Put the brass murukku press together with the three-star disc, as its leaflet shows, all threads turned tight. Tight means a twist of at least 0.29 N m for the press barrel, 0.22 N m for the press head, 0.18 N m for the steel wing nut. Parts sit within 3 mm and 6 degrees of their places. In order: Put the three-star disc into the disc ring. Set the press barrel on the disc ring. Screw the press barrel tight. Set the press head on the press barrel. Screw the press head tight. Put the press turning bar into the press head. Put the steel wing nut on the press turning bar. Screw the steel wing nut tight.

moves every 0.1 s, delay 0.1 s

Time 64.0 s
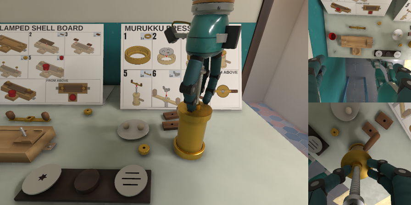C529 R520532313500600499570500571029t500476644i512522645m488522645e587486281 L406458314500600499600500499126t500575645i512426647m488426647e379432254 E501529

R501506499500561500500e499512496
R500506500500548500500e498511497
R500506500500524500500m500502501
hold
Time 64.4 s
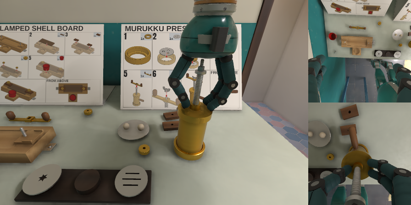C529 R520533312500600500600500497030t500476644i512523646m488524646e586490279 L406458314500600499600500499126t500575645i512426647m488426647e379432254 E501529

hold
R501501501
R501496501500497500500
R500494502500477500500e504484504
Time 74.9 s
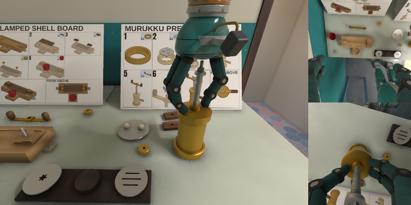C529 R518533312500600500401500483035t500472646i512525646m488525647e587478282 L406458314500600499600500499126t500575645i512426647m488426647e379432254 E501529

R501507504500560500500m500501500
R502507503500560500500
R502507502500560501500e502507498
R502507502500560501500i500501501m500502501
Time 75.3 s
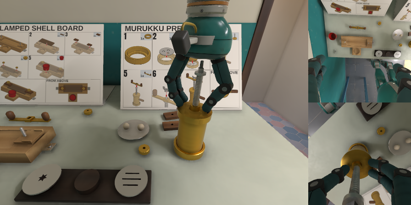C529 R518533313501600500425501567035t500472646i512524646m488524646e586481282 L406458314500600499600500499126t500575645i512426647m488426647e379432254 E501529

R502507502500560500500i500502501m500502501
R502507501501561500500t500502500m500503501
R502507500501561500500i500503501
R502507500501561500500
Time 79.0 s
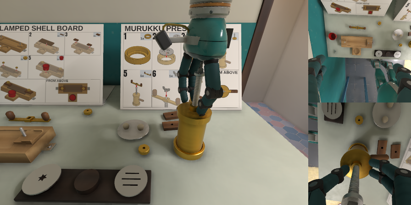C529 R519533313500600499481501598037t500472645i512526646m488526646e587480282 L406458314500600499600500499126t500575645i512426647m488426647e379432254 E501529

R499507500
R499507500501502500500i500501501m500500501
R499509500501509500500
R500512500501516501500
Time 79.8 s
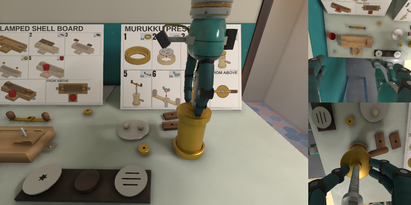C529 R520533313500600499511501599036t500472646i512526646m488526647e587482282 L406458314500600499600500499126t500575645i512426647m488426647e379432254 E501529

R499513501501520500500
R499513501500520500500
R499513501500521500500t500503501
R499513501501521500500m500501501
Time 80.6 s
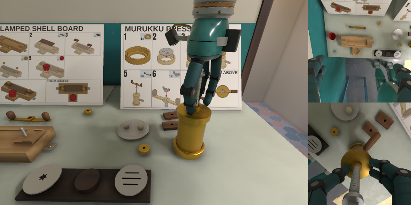C529 R520533313499600499564501576036t500473646i512526646m488526647e587485281 L406458314500600499600500499126t500575645i512426647m488426647e379432254 E501529

R500513502501521500500
R501513502501521500500
R501514501500521499500m500499500
R501514501499520499500
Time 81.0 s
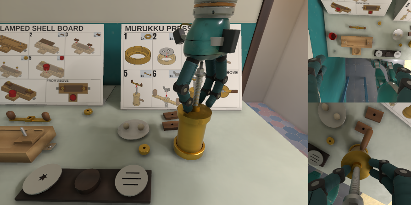C529 R520533313499600500584501555035t500474646i512525647m488527647e587486280 L406458314500600499600500499126t500575645i512426647m488426647e379432254 E501529

R501514500500516499500
R502514500500511499500t500499500
R502514500499509499500
R502514499499509499500t500498500i500502501m500498500
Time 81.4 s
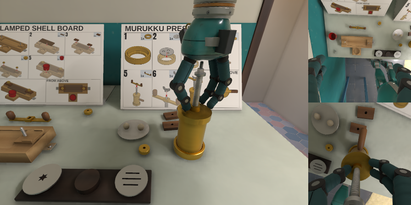C529 R520533313499600501592500538034t500475645i512525646m488527646e587487280 L406458314500600499600500499126t500575645i512426647m488426647e379432254 E501529

R502514498499509499500t500497501m500498501
R502515498499508500500m500497501
R501515498499508500500t500497502i500503502
R500501501500500500500i500504502
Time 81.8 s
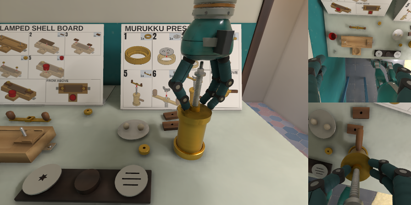C529 R520534313499600501596500529034t500475645i512524646m488527646e587488280 L406458314500600499600500499126t500575645i512426647m488426647e379432254 E501529

Rt500496502
Ri500502500
R500502500t500497501i500499499
hold
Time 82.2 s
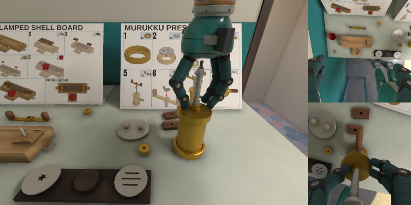C529 R520533313500600501595500531036t500473646i512528648m488525647e587488280 L406457314500600499600500499126t500575645i512426647m488426647e379432254 E501529

R500502500t500499500i500497499m500498499
R500494500e501491502
R500484500499500500500m500498499e502480504
R500469500t500502500m500499500e502469506
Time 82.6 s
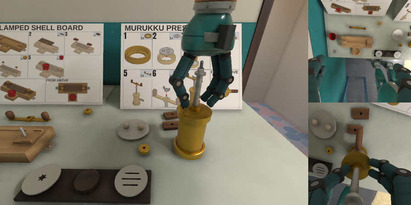C529 R520531313500600501595500531035t500472646i512525647m488524646e587486280 L406457314500600499600500499126t500575645i512426647m488426647e379432253 E501529

R501457500t500502499m500501500e501461506
R504450500499500499500e504453504
R509449501e507447500
R514463501e511462496
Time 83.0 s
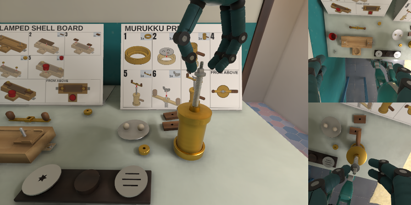C529 R522511313500600501595500531033t500474645i512525647m488524646e588469282 L406458314500600499600500499126t500575645i512426647m488426647e379432253 E501529

R518479501e513482493
R520493501
R519499502499500500500
R527506502
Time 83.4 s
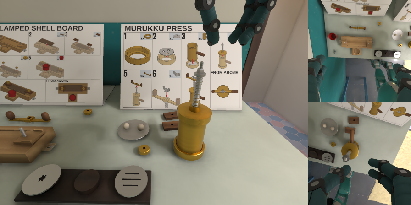C529 R529503314500600500595500531033t500474645i512525647m488525646e594458280 L406458314500600499600500499126t500575645i512426647m488426647e379432253 E501529

R539509503
R549514504
R556519504
R554520504
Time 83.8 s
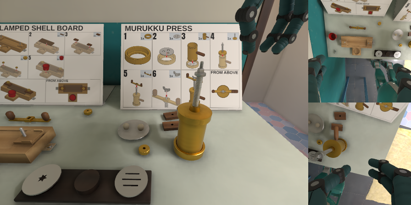C529 R548507315500600500595500531033t500474645i512525647m488525646e605460273 L406458314500600499600500499126t500575645i512426647m488426647e379432253 E501529

R548518503
R536514502
R524509502
R513505502
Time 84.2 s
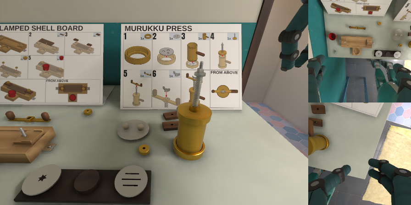C529 R567514317500600499595500531033t500474645i512525647m488525646e617463263 L406458314500600499600500499126t500575645i512426647m488426647e379432253 E501529

hold
hold
hold
hold
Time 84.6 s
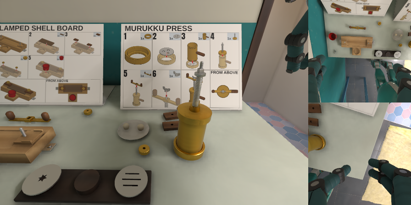C529 R569515317500600500595500531033t500474645i512525647m488525646e619463261 L406458314500600499600500499126t500575645i512426647m488426647e379432253 E501529

hold
R500501500
hold
hold
R499501500
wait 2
L500505503
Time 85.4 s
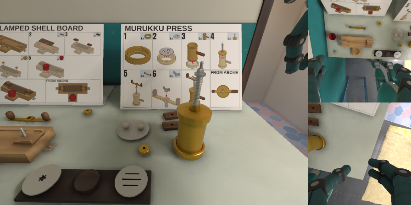C529 R569515317500600500595500531033t500474645i512525647m488525646e618463261 L406458314500600499600500499126t500575645i512426647m488426647e379432253 E501529

L502518513500500499500
L504537526499500498500
L503558536499500498500e506516517
Re501496499 L501577541500500498500e507521519
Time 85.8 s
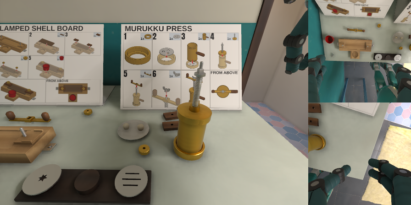C529 R569515317500600500595500531033t500474645i512525647m488525646e618463261 L407470322502600498600498499126t500575645i512426647m488426647e380435257 E501529

L498588539e507528521
L494594533501501500500e507531519
L491591525502502501500e506531515
R501499500 L490577516503502502500e504527510
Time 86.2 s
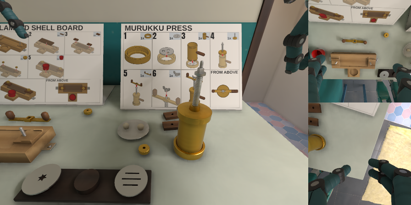C529 R569515317500600499595500531033t500474645i512525647m488525646e618462261 L405508337502600497600498498126t500575645i512426647m488426647e384446266 E501529

L491556508e502520506
L495534503502501501500
L498513502
hold
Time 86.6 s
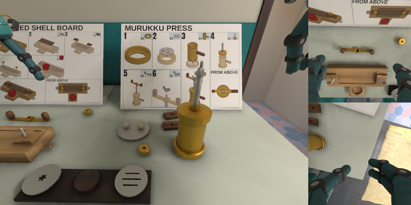C529 R569515317500600500595500531033t500474645i512525647m488525646e619462261 L402529340500600500600500496126t500575645i512426647m488426647e385456269 E501529

hold
L500502499
L500509500
L500518500
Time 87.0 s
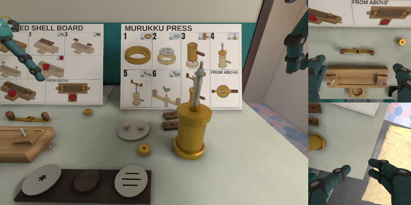C529 R569515317500600500595500531033t500474645i512525647m488525646e619462261 L402530340500600500600500496126t500575645i512426647m488426647e385456269 E501529

L500529500499500501500
L500535500
L500531500
L499520500
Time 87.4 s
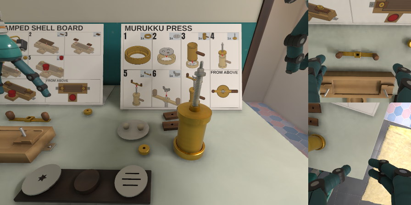C529 R569515317500600499595500531033t500474645i512525647m488525646e618462261 L402543340500600499600500496126t500575645i512426647m488426647e386462271 E501529

L499510500
hold
hold
hold
L499508498
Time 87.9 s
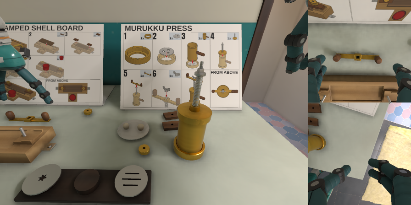C529 R569515317500600500595500531033t500474645i512525647m488525646e619462261 L402547340500600499600500496126t500575645i512426647m488426647e387465271 E501529

L498517497
L497522496
L498521497
L499519499
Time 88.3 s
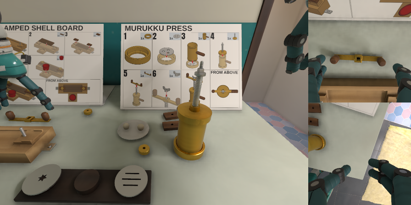C529 R569515317500600499595500531033t500474645i512525647m488525646e619462261 L401553339500600499600500496126t500575645i512426647m488426647e387468271 E501529

L499515500
L500509500
hold
hold
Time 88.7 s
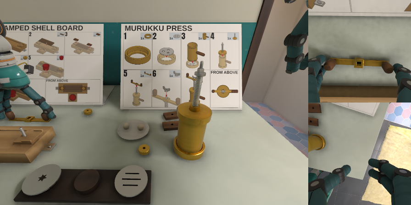C529 R569515317500600500595500531033t500474645i512525647m488525646e619462261 L401559338500600499600500496126t500575645i512426647m488426647e388471272 E501529

Lt500496500i500504500m500504500
Lt500495500i500505500m500505500
Lt500495500i500505500m500505500
Lt500498500i500504500m500504500
Lt500498501i500502501m500501501
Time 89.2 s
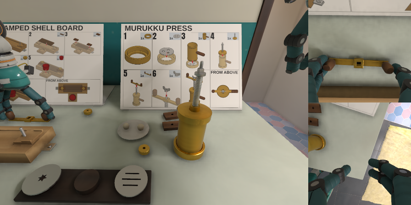C529 R569515317500600499595500531033t500474645i512525647m488525646e619462261 L401560338499600499600501496124t500571645i512431646m488431646e388471272 E501529

Lt500493503i500505502m500504502
Lt500488504i500508503m500507503
Lt500488503m500509502
Li500509502m500509502
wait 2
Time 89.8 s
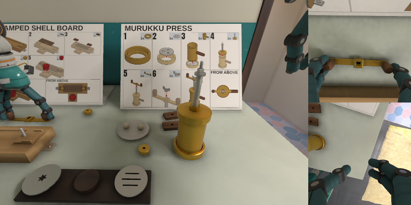C529 R569515317500600500595500531033t500474645i512525647m488525646e619462261 L401559338499600499600501496120t500570646i512432647m488432647e388471272 E501529

Lt500489503
hold
L500499500
L500491500
L501480500
L504467499500501500500
L506461498500502500500
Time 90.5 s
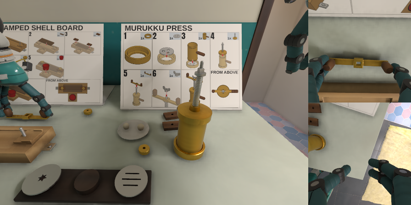C529 R569515317500600499595500531033t500474645i512525647m488525646e619462261 L401555338499600499600501496120t500570646i512432647m488432647e387469271 E501529

L508468498500503500500
L510479498500504500500
L513485497500505500500e500490500
L517485496500506500500e502489501
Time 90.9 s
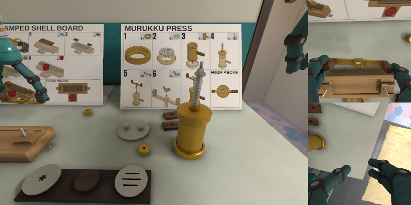C529 R569515317500600500595500531033t500474645i512525647m488525646e618462261 L404542338499600500600501491120t500570646i512432647m488432647e385462269 E501529

L529482493499509500500e504488502
L540479490499512500500
L548479488499515500500
L551477488500516500500
